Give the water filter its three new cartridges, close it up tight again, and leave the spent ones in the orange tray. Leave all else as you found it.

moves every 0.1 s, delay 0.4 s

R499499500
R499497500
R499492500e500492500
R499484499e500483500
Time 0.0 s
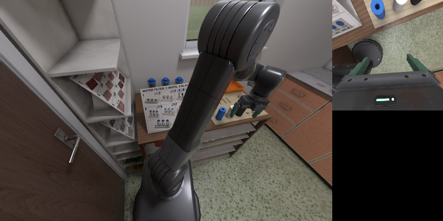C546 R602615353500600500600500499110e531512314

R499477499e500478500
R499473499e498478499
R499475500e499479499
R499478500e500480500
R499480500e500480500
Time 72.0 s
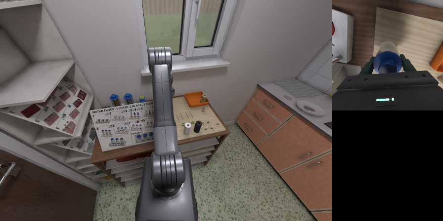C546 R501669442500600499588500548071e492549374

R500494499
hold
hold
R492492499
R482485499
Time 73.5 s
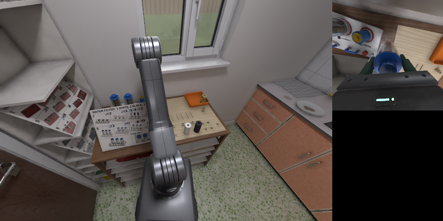C546 R472636443500600500588500548071e479536360

R464500500
R475500499
R488499499
R497499499
hold
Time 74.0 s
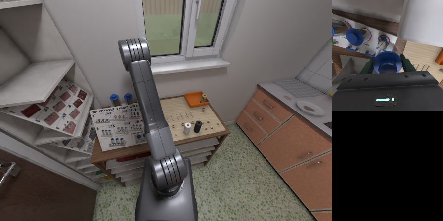C546 R449629443500600499588500548071e469538358

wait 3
R502499499
hold
R502498499
hold
hold
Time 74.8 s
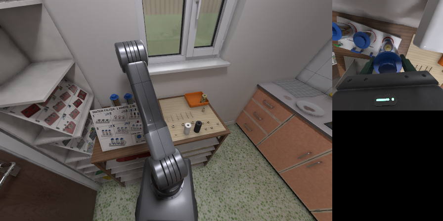C546 R446629443500600500588500548071e468539358

hold
R501508499
R501518499
R501526499
R501529499
R501532498
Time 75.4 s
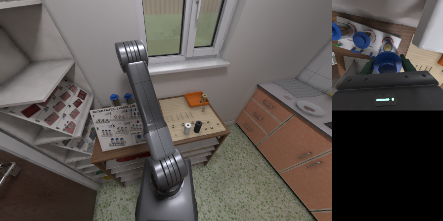C546 R446631443500600500588500548071e468539359

R501531499
R501528499
R501524499
R501516498
R501510499
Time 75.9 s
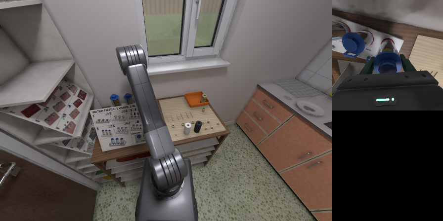C546 R446646443500600499588500548071e466544362

R501507499
R501506499
R501503499
hold
hold
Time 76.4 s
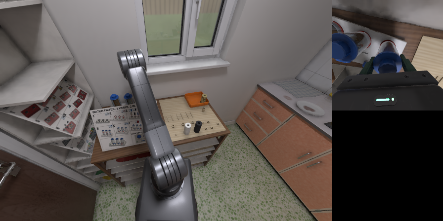C546 R446657443500600500588500548071e464549366

R501502499500516500500
R501502499500533500500
R501502499500545500500
R501502499500552500500
R500502499500555500500
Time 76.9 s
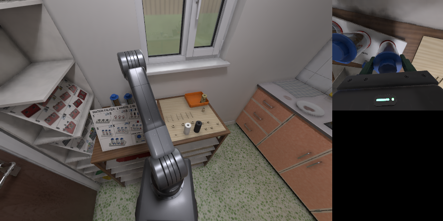C546 R446657443500600500592500540071e464549367

R500502499500555500500
R500502499500555500500
R500502499500555500500
R500502499500555500500
R500503499500555500500
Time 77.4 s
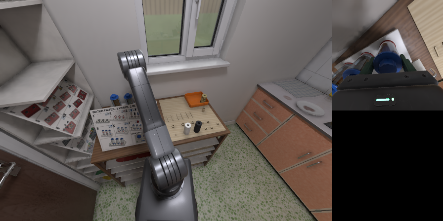C546 R446657443500600500591500458071e464549367

R500503499500555500500
R499503499500555500500
R499503500500555500500
R499503500500553500500
R500503500500545500500
